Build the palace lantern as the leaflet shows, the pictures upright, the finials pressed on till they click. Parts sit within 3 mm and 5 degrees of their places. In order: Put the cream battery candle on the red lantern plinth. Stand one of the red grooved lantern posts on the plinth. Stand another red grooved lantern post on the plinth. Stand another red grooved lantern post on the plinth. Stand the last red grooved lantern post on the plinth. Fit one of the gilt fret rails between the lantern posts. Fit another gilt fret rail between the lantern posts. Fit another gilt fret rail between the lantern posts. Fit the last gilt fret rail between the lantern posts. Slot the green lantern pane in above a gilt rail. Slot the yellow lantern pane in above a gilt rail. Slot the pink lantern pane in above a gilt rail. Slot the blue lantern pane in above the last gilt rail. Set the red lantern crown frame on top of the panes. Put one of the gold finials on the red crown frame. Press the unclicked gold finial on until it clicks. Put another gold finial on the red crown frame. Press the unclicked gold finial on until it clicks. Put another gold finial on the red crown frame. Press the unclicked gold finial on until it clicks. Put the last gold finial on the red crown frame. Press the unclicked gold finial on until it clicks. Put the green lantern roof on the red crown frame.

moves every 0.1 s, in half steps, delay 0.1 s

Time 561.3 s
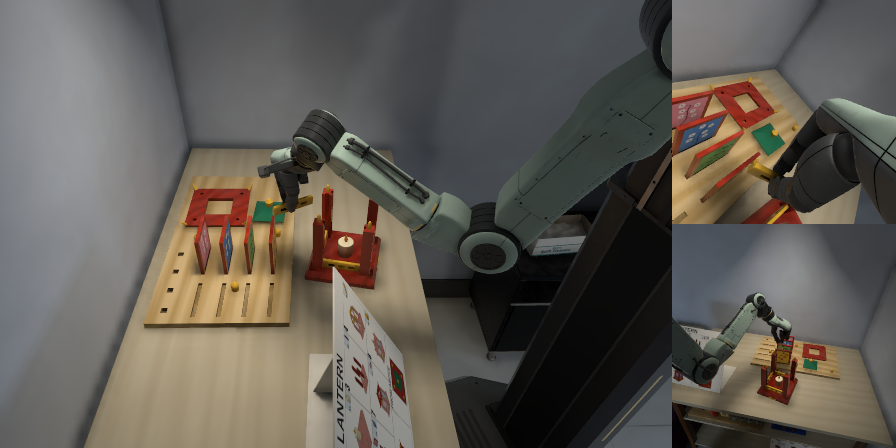C541 R485659453500600503468498595000t519540649i522562650m508553578r487551569e574637399

R559480540499538498500
R559480540499538498500
R559480540501538497500
R559482540501538497500
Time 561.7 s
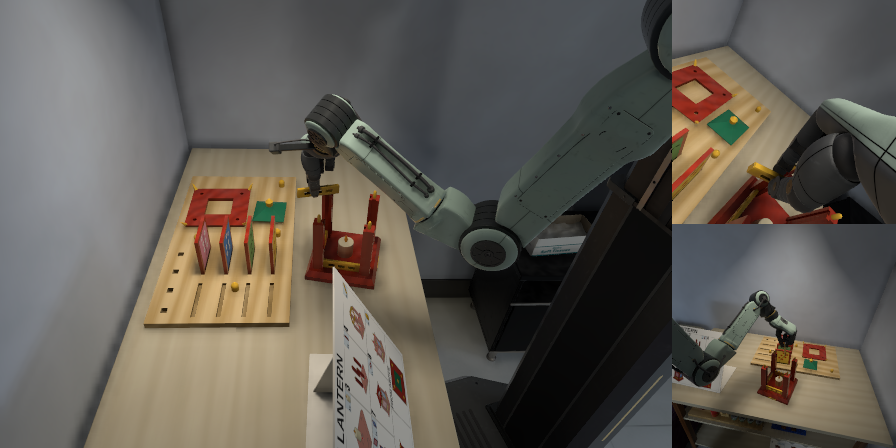C541 R499654462501600502496498600000t519540649i522562650m508553578r487551569e574637402

R561484539502538499500
R555494535500534500500
R548508532499528498500
R531524521501520497500
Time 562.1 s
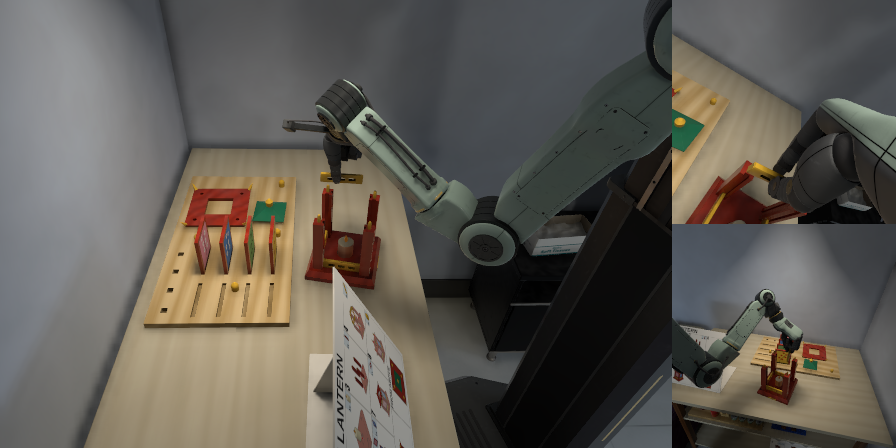C541 R511652470501600502523498597000t519540649i522562650m508553578r487551569e575637404

R514536510501510497500
R503526503
R500510500
hold
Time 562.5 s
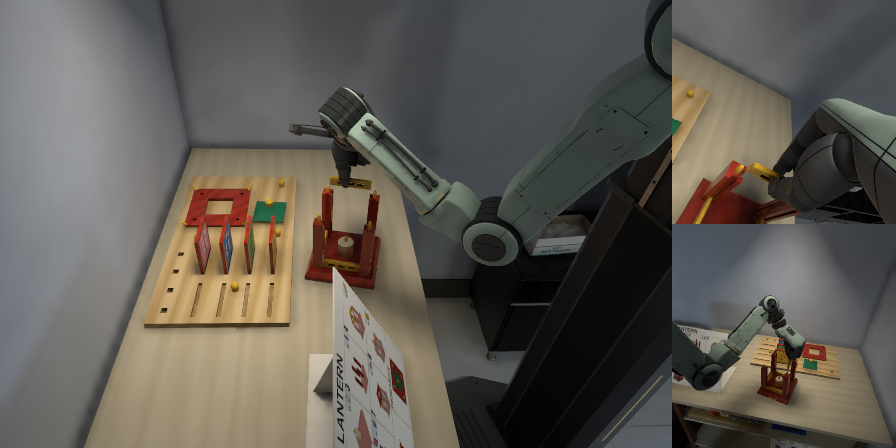C541 R514658472502600502529497596000t519540649i522562650m508553578r487551569e577637404

hold
R505500507493504498500
R508502510488506496500
R505510507490504497500
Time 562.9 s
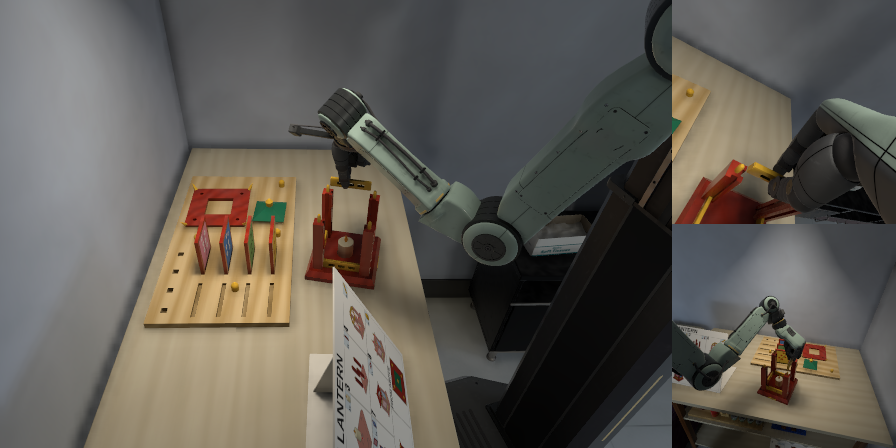C541 R515658473503600499531500595000t519540649i522562650m508553578r487551569e575636406

R501516502
R500518500
R502518499
R500516500
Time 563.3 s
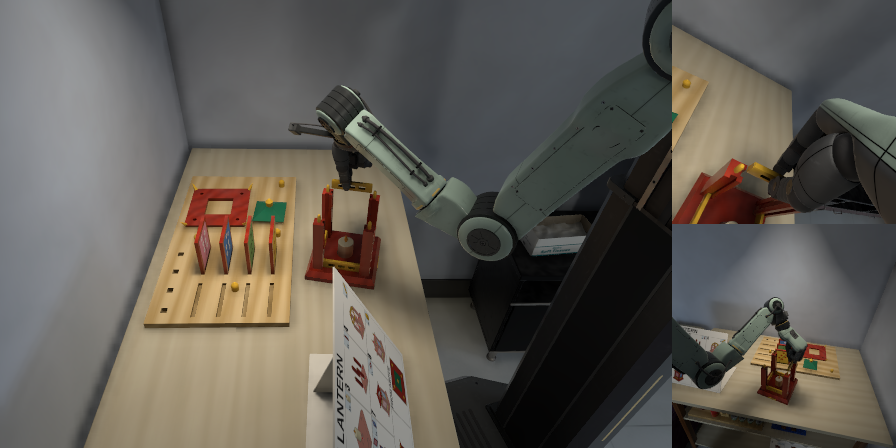C541 R515662473504600496532503595000t519540649i522562650m508553578r487551569e576636406

R500512500
R500512500
R500514500
hold
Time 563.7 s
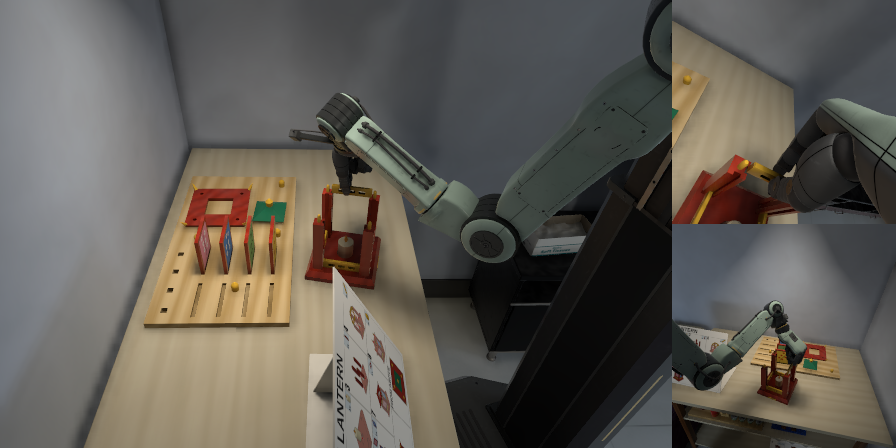C541 R515665473504600496532503595000t519540649i522562650m508553578r487551569e577637405

R500502500
hold
hold
R500520500501500504500
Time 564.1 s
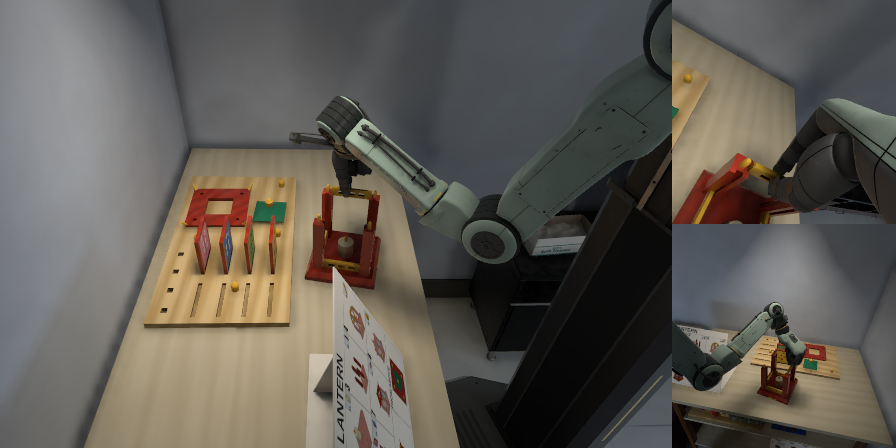C541 R515666473504600496532503595000t519540649i522562650m508553578r487551569e577637405

R502542499502500506500
R502556499
R500562500501500502500
R499568498501500502500
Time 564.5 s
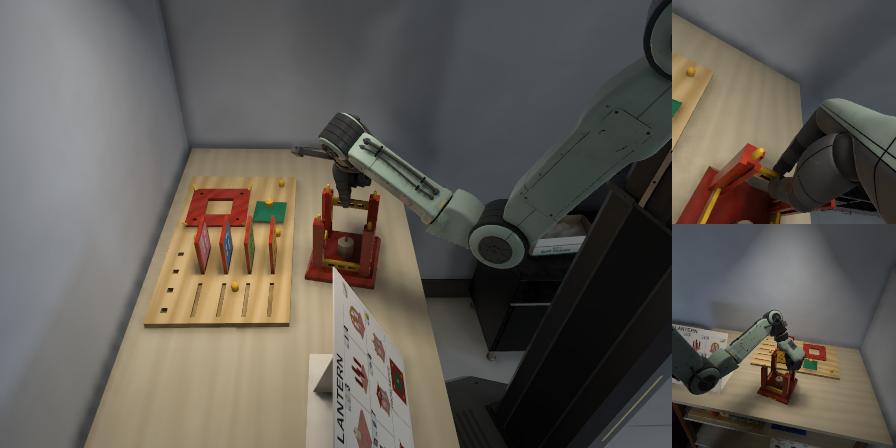C541 R515677473502600496532503595000t519540649i522562650m508553578r487551569e581638403

R499572498
R500572500
R500570500
R502556499
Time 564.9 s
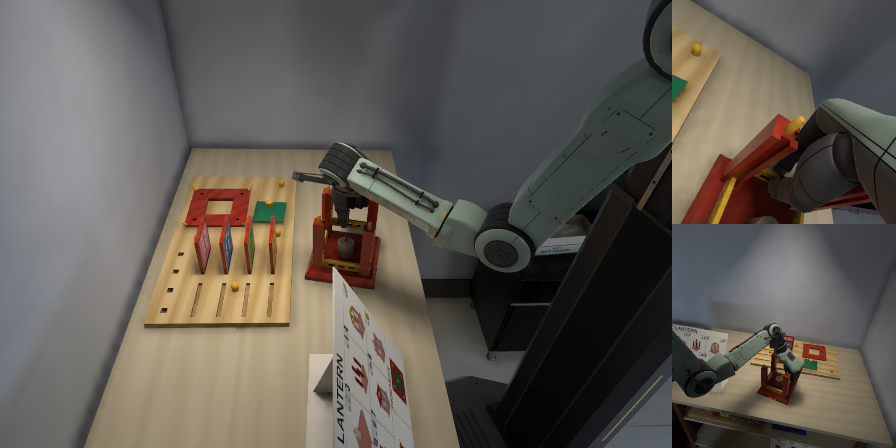C541 R515694473502600496532503595000t519540649i522562650m508553578r487551569e583639402

R502538499
R500520500
hold
hold
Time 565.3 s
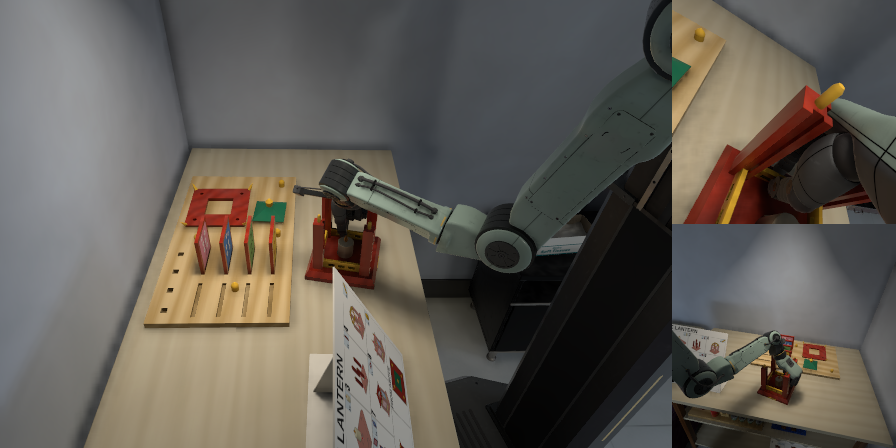C541 R515699473501600497532503595000t519540649i522562650m508553578r487551569e583639402

hold
Rt501505499i500499500
R500502500t499500500i500501500
Rt500499500
Ri500501500
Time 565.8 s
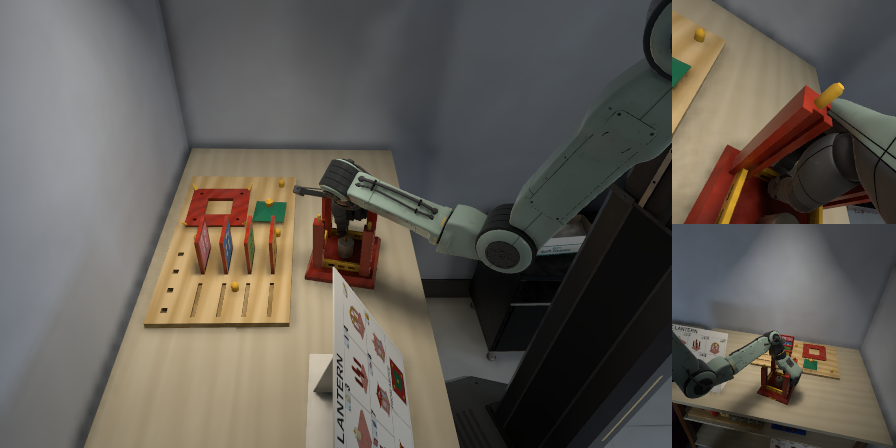C541 R515699473501600497532503595000t519538649i523562650m508553578r487551569e583639402

Rt501500500
R500496500t501500500i499504501
R500476500t501496499i499508501m500500501
R500448500t500493499i498516500m500499505r500498505
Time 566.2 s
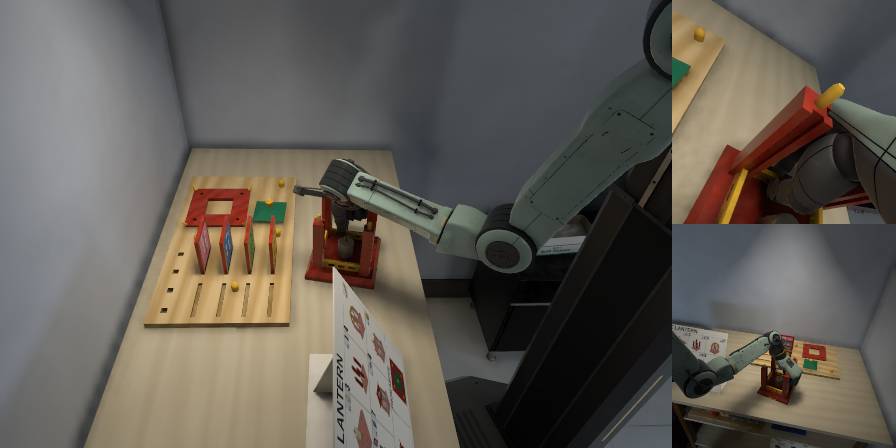C541 R515698473501600497532503595002t519537649i522562650m508553578r487551569e583639402

R500422500t500491499i497520499m500500507r500498507
R500404500t500496500i499512499m500500507r500498507
R500394500t500500501i499504500m500500506r500499505
R497392499500498500500t500503500i500498500
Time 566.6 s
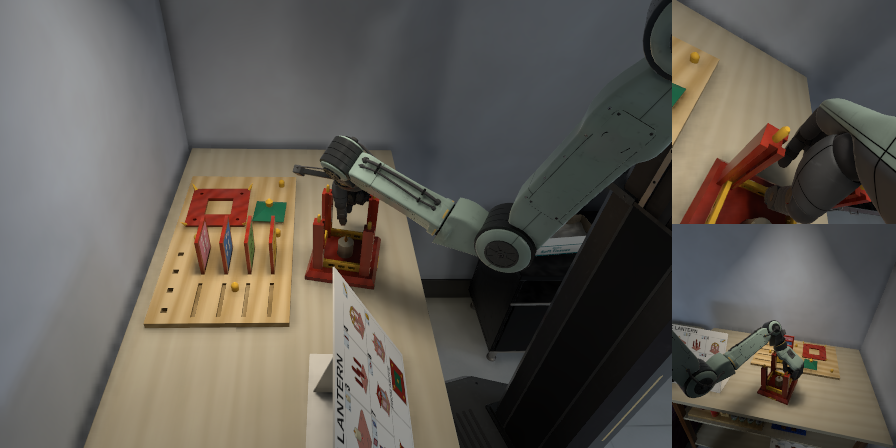C541 R515680473501600497532502595018t519529648i520580650m508553586r487549577e582639403

R490402497499492498500t500503500r500500502
R483416494499486498500t500503500
R471440491500476500500t500503500
R464468488502466499500t500503500
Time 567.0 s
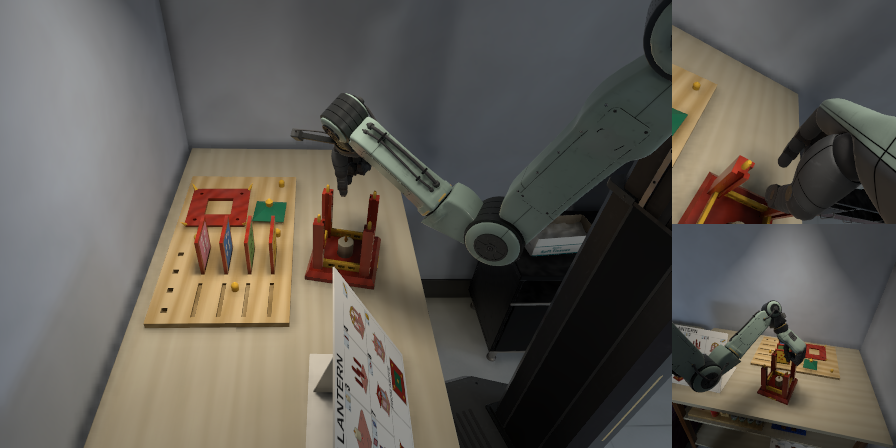C541 R512658472501600498521502598013t519533649i520578650m508552589r487549579e577637405

R460488485502462499500
R458498483502462499500
R458504485502464499500
R458506485501464502500
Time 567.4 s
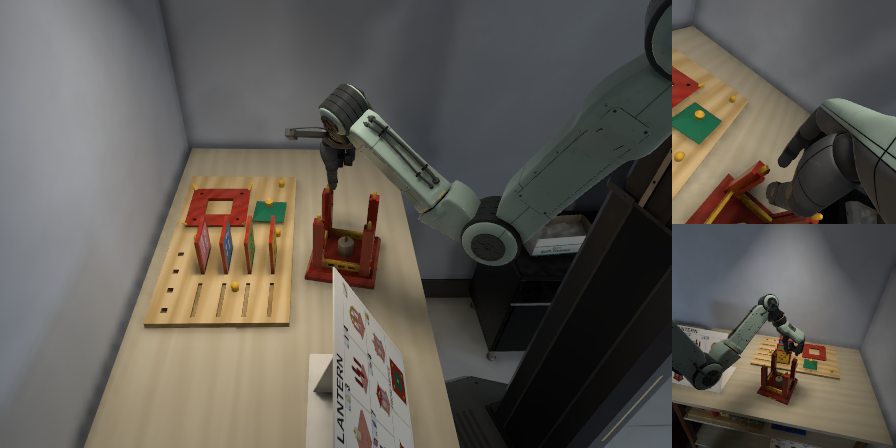C541 R504657469503600500496501600011t520535649i520578650m508552589r487549579e576637404

R458506485501462502500
R460506485501462502500
R460506485501462504500
R460506485501462504500
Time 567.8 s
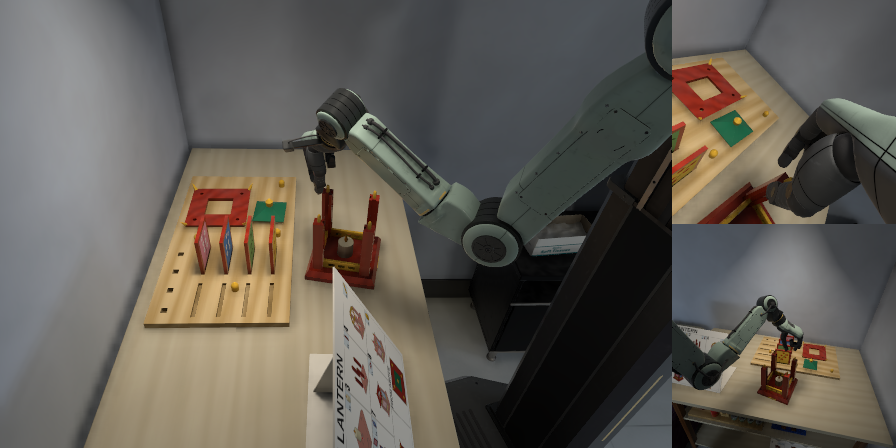C541 R494658466502600501467500594011t520535649i520578650m508552589r487549579e577637403

R460506485501462502500
R458506485501462502500
R458506485501462504500
R460506485501462504500
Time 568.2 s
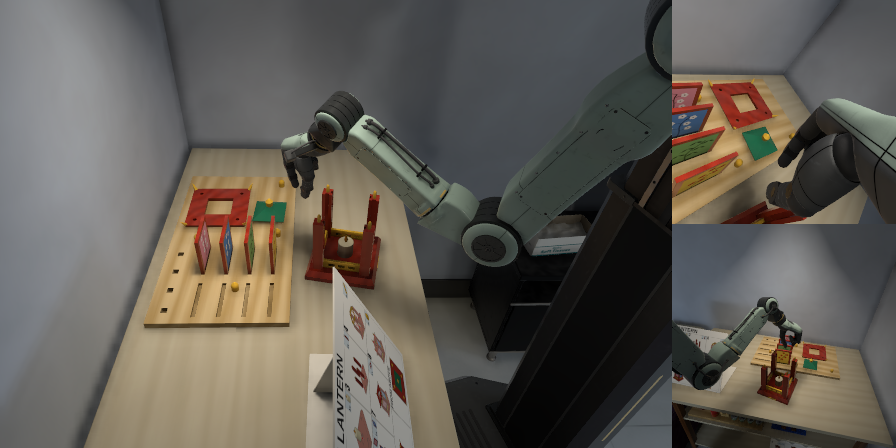C541 R485659463501600503441499581011t520535649i520578650m508552589r487549579e576637404

R460504485499464503500
R459504487499464503500
R459506487501462504500
R461506487501462504500
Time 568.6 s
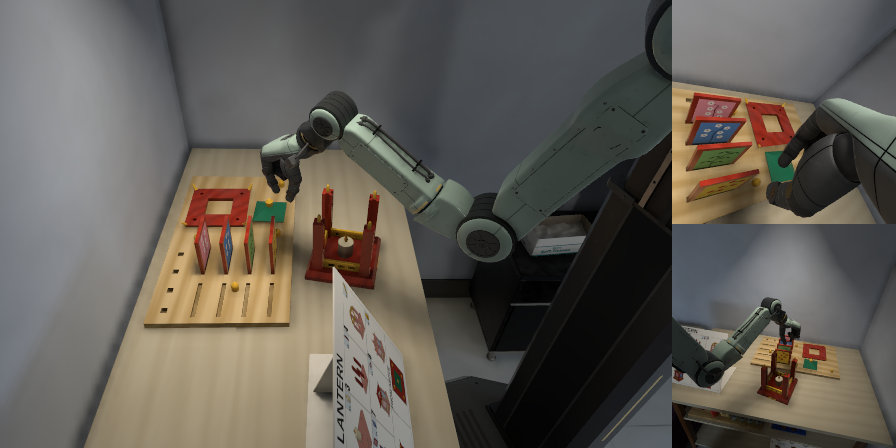C541 R475661459499600503418497557011t520535649i520578650m508552589r487549579e573635406

R461504487499462503500
R461506487499462503500
R458512485499464503500
R461518487499464503500
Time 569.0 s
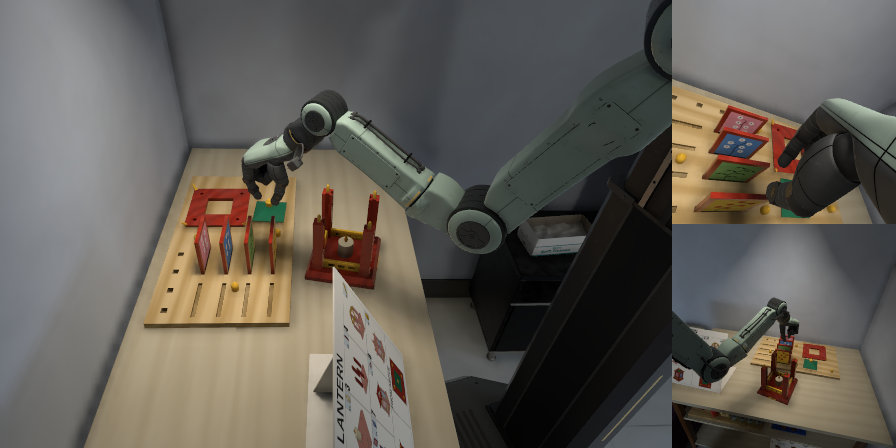C541 R465663456497600503405496531011t520535649i520578650m508552589r487549579e569633410

R464532488499466504500
R471548489499472503500
R483554495499484503500
R495550498499494503500
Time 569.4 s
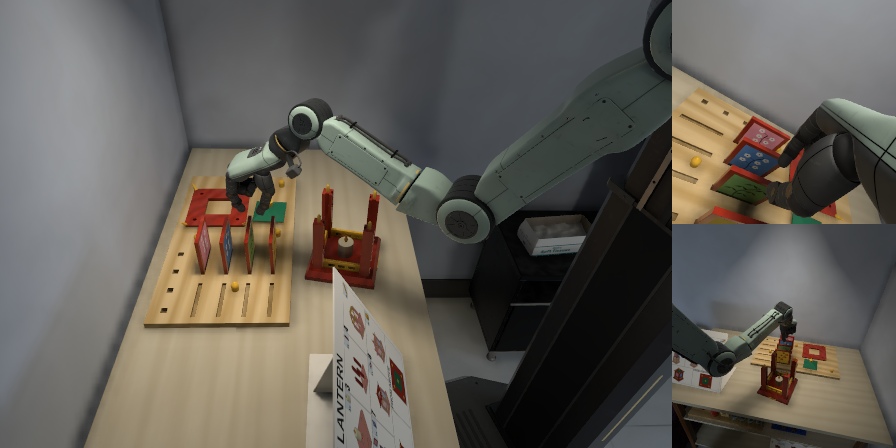C541 R459670453496600502401496511011t520535649i520578650m508552589r487549579e565631412

R502532499
R502510499
hold
hold
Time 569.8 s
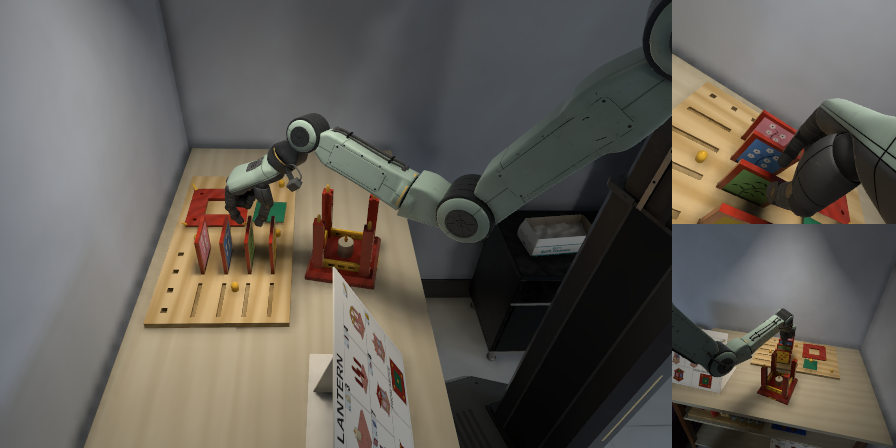C541 R459676453495600501401495510011t520535649i520578650m508552589r487549579e566631412

R494524500502500499500t500502500i500498500
R491544499t500505500i501495500
R493542498
R498528501t500505500i501495500
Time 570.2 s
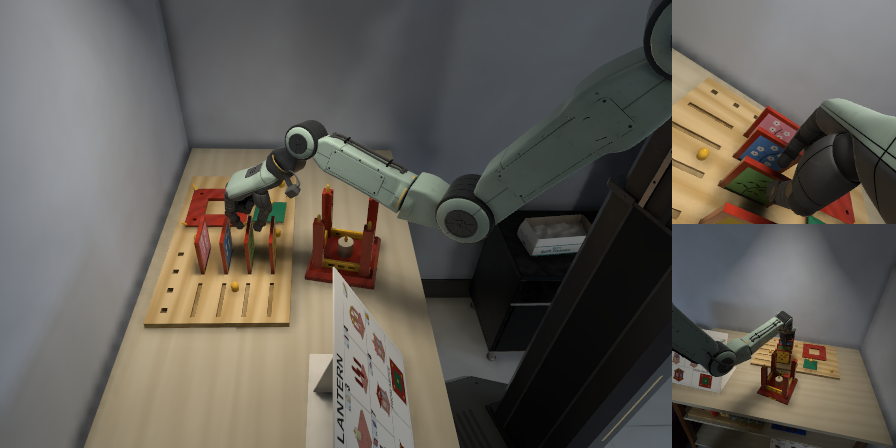C541 R458682453496600502401495510006t520538649i521574650m508552589r487549579e565631412

R502514499501500502500t500505500i500495500
R502504499t500505500i500495500
Rt500505500i501495500
Rt500505500i501495500
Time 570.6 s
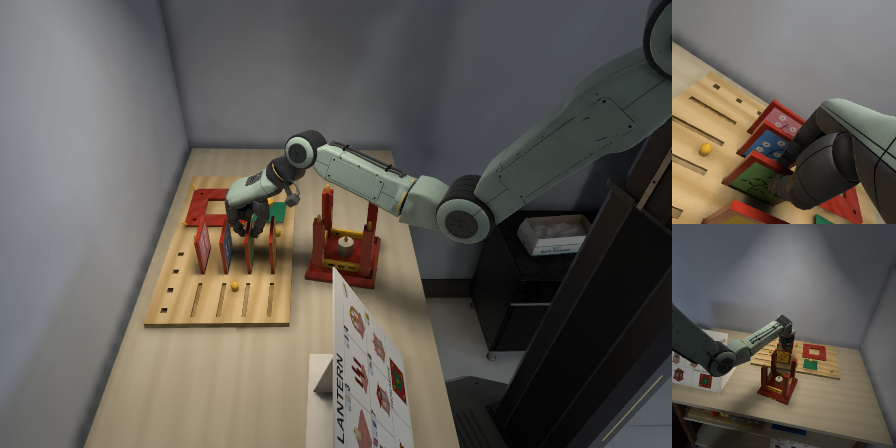C541 R458685453495600502401494510000t520544649i521569650m508553589r487549579e566631412

R500496500t500503499i501497499
R500480500t500506497i500494497m500500497r500500497
R500458500m500500496r500500496
R503428501t500508498i501492498m500500496
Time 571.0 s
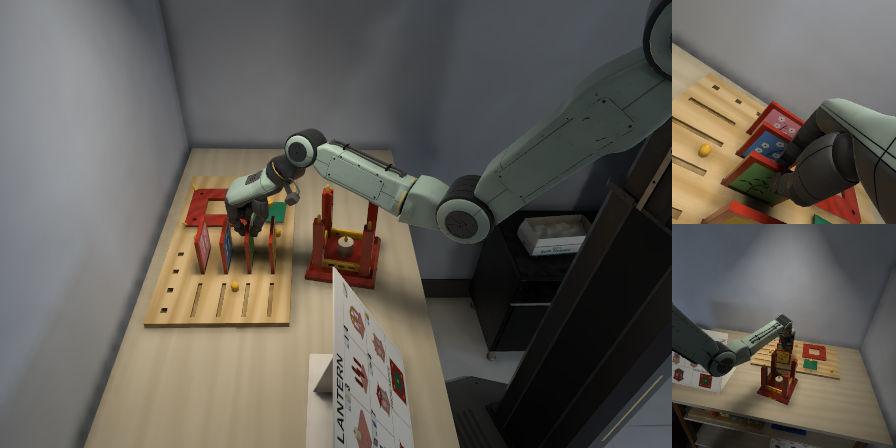C541 R457680453495600502401494510000t520545648i522568650m508553586r487549577e566631412

R509406501m500500496r500500497
R520398503499502498500m500500496r500500497
R536398506499504498500t501508498m500500496r500500497
R553406511499508498500m500500496r500501497
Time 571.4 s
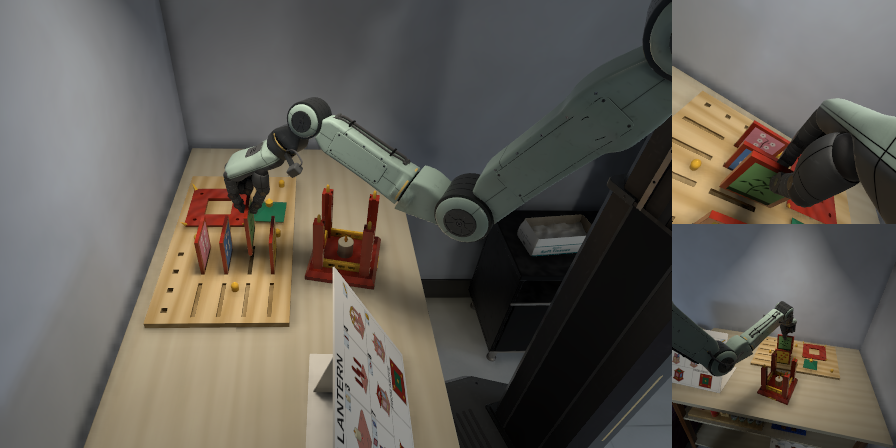C541 R461661454494600503401494511000t519545649i522568651m508553582r487549573e566631413

R566414512499510498500
R579426514497510499500m500501498r500501498
R588434515497510499500
R595444514499512496500r500501498
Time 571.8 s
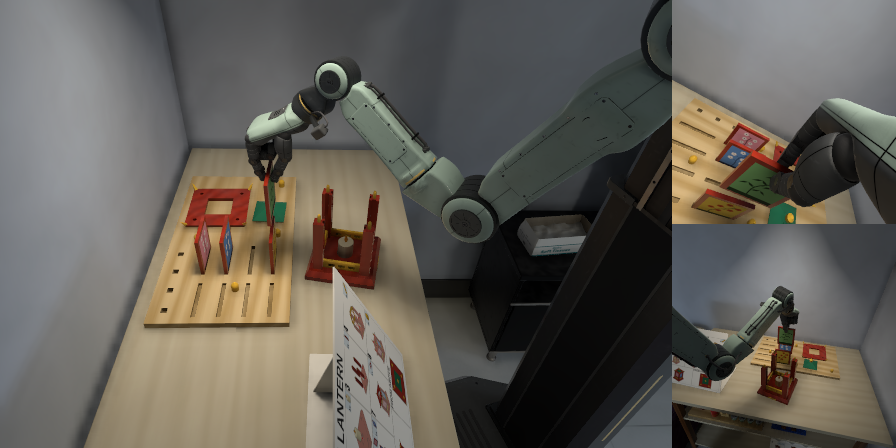C541 R477643457494600503402493519000t519545649i522568651m508553578r487550571e572633413

R595454516499512496500
R586470515499512496500
R572488512499510498500
R545512507499506498500
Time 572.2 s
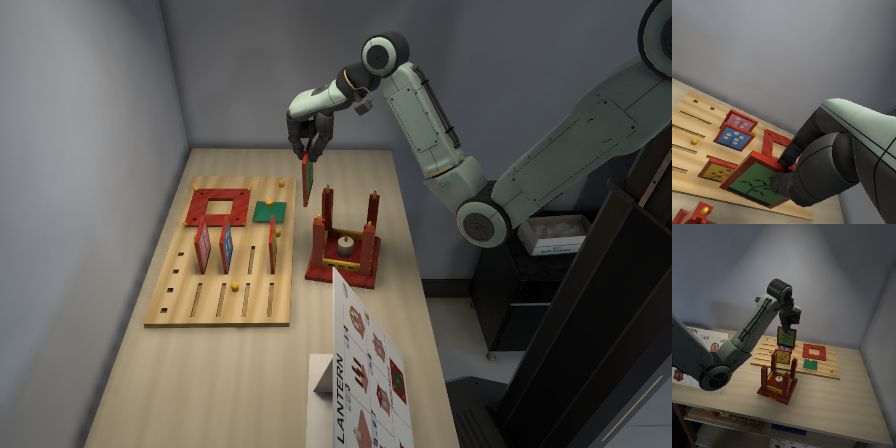C541 R496634460494600503404493527000t519545649i522568651m508554578r487551569e580636413

R518528504
R505522502
R500508500499500498500
hold
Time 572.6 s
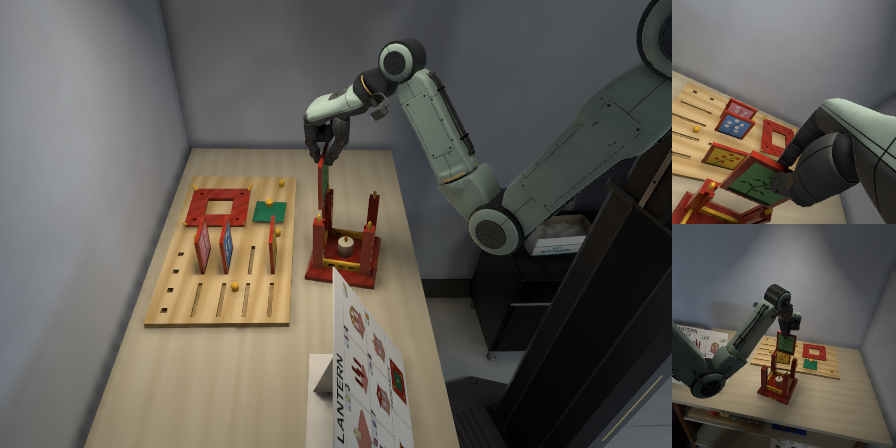C541 R500638461495600503405494529000t519545649i522568651m508554578r487551569e582637411

hold
R504508499501502502500
R505518496501504504500
R505522496
